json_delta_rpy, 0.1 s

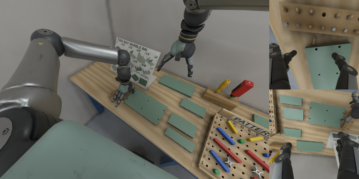R 560 23 315, 0 0 -100, 0 100 0, 126, tips 0 -75 145, 23 74 147, 0 74 147, -23 74 147. L 471 265 56, -1 0 -100, 91 -41 -1, 101, tips 0 61 145, 23 -98 133, 0 -58 147, -23 -98 133. Base. Camera 125 35 632, 57 27 -77, 43 -90 0

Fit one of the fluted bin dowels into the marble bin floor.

{"left": {"position": {"x": 2.4, "y": -1.9, "z": -0.5}, "rotation": {"roll": 0.1, "pitch": -0.4, "yaw": 0.4}, "grip": 0.69, "thumb": {"thumb_x": 0.0, "thumb_y": -2.8, "thumb_z": -0.2}, "middle": {"middle_x": 0.0, "middle_y": 3.9, "middle_z": -0.1}}}
